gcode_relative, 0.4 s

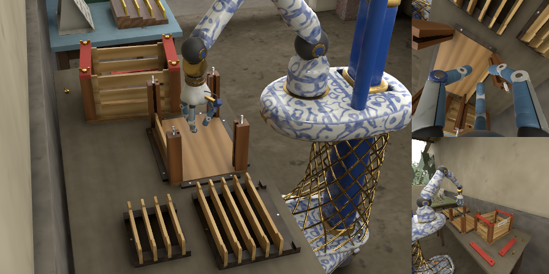R 492 156 1004, -2 -1 -100, 100 1 -2, 36, tips 0 -26 146, 23 13 147, -22 13 146. Base. Camera 818 1474 1953, -21 -78 -59, -97 26 0

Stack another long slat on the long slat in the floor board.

G91 G1 X-49.1 Y100.1 Z-24.6 A0.1 B-0.3 C-0.1 S35.6
